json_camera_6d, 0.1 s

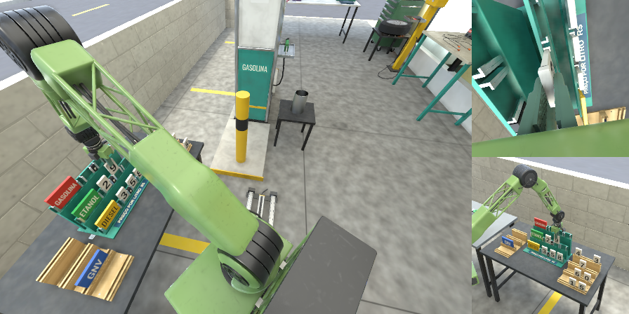R -657 44 985, -1 67 75, 98 16 -14, 12. Base. Camera 966, 0 -66 -75
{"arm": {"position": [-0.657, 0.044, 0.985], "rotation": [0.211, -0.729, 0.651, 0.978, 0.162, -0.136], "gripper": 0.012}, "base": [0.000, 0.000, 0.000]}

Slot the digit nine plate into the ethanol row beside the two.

{"arm": {"position": [-0.657, 0.055, 0.998], "rotation": [0.210, -0.729, 0.651, 0.978, 0.162, -0.134], "gripper": 0.007}, "base": [0.000, 0.000, 0.000]}
